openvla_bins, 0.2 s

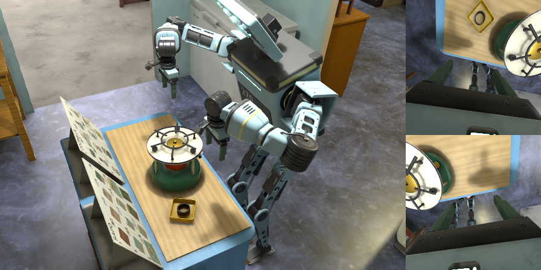R -151 -201 1700, -1 77 64, -46 -57 68, 90. L 46 53 1401, -2 77 64, -46 -57 68, 90. Base. Camera 1247, 2 -77 -64

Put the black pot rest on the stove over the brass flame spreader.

done
